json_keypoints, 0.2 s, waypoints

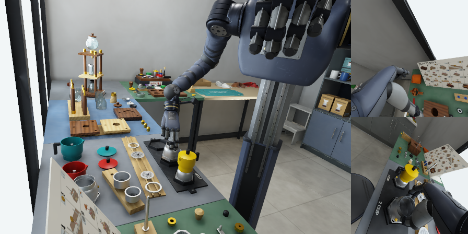R 173 -318 92, 0 0 -100, 82 58 -1, 48, tips 15 15 124, 25 78 125, 6 77 125, -10 43 56, -22 42 51. L 630 40 536, 0 0 -100, -100 0 0, 96, tips 15 12 123, 21 -106 124, 4 -106 125, -13 -107 122, -28 -104 102. Base. Camera 949 86 538, -83 -43 -35, -50 86 11
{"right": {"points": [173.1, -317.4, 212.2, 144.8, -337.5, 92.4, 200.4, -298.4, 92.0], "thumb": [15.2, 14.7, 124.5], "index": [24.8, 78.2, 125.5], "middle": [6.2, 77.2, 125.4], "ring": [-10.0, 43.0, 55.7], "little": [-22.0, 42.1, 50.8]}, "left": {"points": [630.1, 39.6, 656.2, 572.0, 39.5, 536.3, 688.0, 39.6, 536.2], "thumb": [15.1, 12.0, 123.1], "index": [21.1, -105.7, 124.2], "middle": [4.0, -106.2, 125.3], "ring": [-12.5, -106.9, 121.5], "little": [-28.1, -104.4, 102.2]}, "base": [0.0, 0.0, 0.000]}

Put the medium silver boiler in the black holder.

{"right": {"points": [173.8, -318.0, 207.7, 151.4, -333.9, 87.9, 195.2, -303.1, 87.6], "thumb": [17.1, 41.5, 118.5], "index": [22.9, 64.0, 123.3], "middle": [6.0, 62.7, 121.5], "ring": [-10.3, 42.4, 55.9], "little": [-21.5, 41.7, 50.8]}, "left": {"points": [630.3, 39.3, 656.2, 572.2, 39.3, 536.3, 688.2, 39.4, 536.1]}, "base": [0.1, 0.0, 0.000]}
